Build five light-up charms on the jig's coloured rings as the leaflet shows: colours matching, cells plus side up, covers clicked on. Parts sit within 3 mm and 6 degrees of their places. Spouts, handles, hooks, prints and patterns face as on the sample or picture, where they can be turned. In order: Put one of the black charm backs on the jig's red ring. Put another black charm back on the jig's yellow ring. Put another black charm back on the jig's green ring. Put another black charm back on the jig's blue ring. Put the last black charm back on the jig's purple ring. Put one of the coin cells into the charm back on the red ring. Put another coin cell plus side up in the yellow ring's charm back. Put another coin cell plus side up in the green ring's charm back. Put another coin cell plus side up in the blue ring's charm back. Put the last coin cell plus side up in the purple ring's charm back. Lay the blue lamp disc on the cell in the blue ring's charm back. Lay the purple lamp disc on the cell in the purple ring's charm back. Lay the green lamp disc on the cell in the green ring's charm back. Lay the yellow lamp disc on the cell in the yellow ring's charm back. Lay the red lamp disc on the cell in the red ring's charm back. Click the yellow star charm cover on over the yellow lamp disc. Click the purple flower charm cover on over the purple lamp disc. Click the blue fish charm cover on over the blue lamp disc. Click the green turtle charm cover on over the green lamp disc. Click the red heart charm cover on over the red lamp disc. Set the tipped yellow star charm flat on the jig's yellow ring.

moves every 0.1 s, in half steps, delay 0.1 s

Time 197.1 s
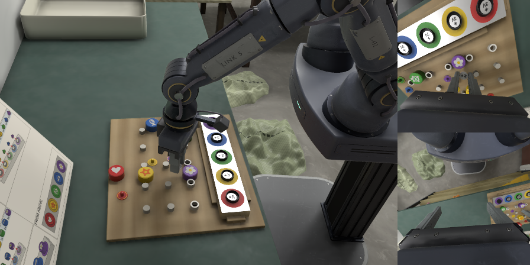C542 R548596491500600500499500400110e602525546 L499658394500600500472500404020e556546389

L530498557500422500500
L530498557502424501500
L530498557502422501500
L530496557500422500500
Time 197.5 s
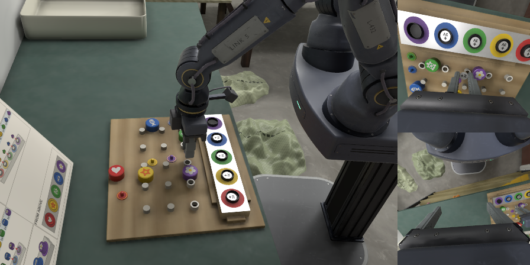C542 R548596491500600500499500400110e602525546 L505658406499600500529500404020e557541399

L530496557501422498500
L530496557501422498500
L529498554500422500500
L530498557500422500500
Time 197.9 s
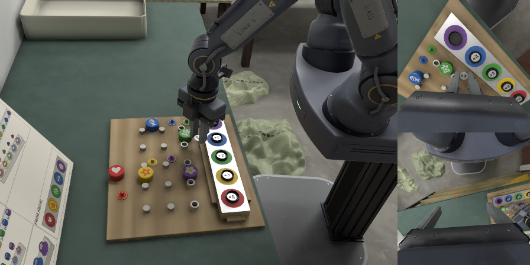C542 R548596491500600500499500400110e602525546 L511658418500600500577500436020e558538410

L530498557500424500500
L530496557500422500500
L529496554500424500500
L523496544500436500500
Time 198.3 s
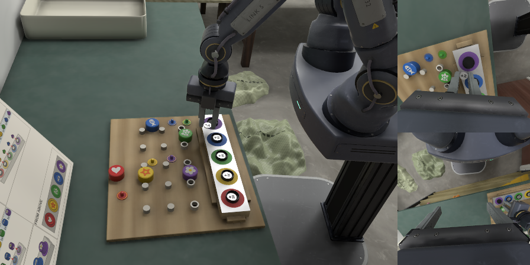C542 R548596491500600500499500400110e602525546 L517658430500600500599500488020e561535424

L519498532500454500500e512496530
L511504518500474500500
L505510507
hold
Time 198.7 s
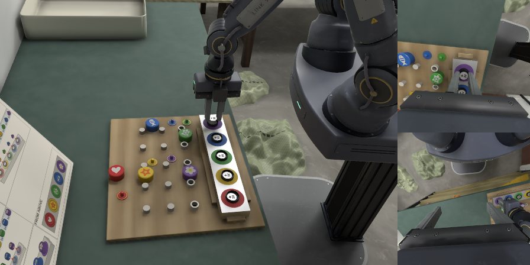C542 R548596491500600500499500400110e602525546 L520658436500600500599500517020e564534431

L501502498
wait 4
L503498499500500500510
L503498499500500500507
hold
hold
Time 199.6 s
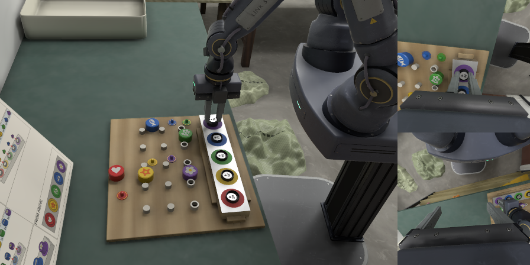C542 R548596491500600500499500400110e602525546 L520659436500600500599500517020e563535432

hold
hold
L502488501
L502470501
